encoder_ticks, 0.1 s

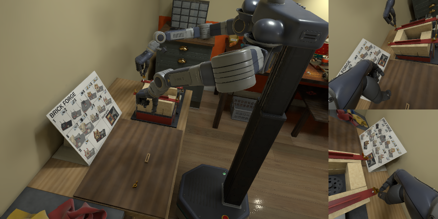R joints 43 68 -88 69 82 -48 -24, 602 -168 212, 0 0 -100, 71 70 0, 0, tips 15 39 125, 16 53 126, 6 44 66, -10 41 59, -21 41 54. L joints 64 98 -119 106 92 -22 -2, 461 221 254, 0 0 -100, -76 65 0, 28, tips 14 -17 124, 15 -77 125, 6 -43 74, -10 -40 66, -21 -39 59. Torso joints 741. Base. Camera 279 982 832, 12 -80 -59, -98 -20 8
2532,2816,1045,2830,2986,1496,1777,0,15,39,125,16,53,126,6,44,66,-10,41,59,-21,41,54,2781,3164,690,3251,3091,1793,2022,28,14,-17,124,15,-77,125,6,-43,74,-10,-40,66,-21,-39,59,741,0,0,2048

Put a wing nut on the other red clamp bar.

2532,2813,1051,2823,2996,1495,1766,0,16,45,123,17,47,124,6,44,66,-10,41,60,-20,40,54,2781,3164,690,3251,3091,1792,2021,28,14,-16,124,15,-78,125,6,-43,74,-10,-40,66,-21,-39,60,741,0,0,2048
